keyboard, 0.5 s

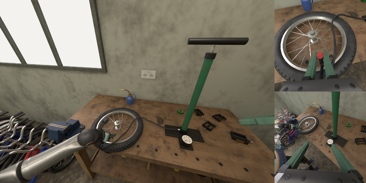R 385 244 232, -53 67 51, 84 32 44, 80. L -162 535 393, 24 75 62, 93 0 -36, 19. Camera 612, 0 48 88, 100 0 0

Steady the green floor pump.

L> f2 s1 z21
